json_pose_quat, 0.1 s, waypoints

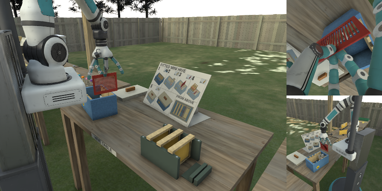R 321 212 265, 0 -1 -100, -10 100 -1, 2, tips 0 -8 146, 93 -30 143, 6 7 148, -6 7 148, -94 -31 143. Base. Camera 57 -781 529, 42 83 -37, 89 -46 -1
{"arm": {"position": [0.321, 0.212, 0.265], "rotation": [0.000, -0.048, 0.999, -0.006], "gripper": 0.002, "thumb": [0.000, -0.008, 0.146], "index": [0.093, -0.030, 0.143], "middle": [0.006, 0.007, 0.148], "ring": [-0.006, 0.007, 0.148], "little": [-0.094, -0.031, 0.143]}, "base": [0.000, 0.000, 0.000]}

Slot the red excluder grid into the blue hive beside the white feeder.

{"arm": {"position": [0.300, 0.300, 0.253], "rotation": [0.001, -0.041, 0.999, -0.002], "gripper": 0.000, "thumb": [0.000, -0.003, 0.144], "index": [0.094, -0.030, 0.143], "middle": [0.000, 0.000, 0.144], "ring": [0.000, 0.001, 0.144]}, "base": [0.000, -0.001, 0.000]}
